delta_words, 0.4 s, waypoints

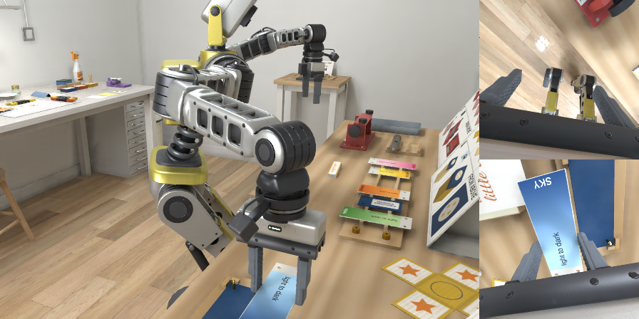R 57 365 500, 0 100 0, -91 0 42, 55. L 247 268 1439, 0 100 0, 16 0 -99, 110. Base. Camera 435, 0 33 94, 100 -1 0

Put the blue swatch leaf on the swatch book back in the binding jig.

R left 30 down 4 away 5 tipaway 0 close 6 L right 0
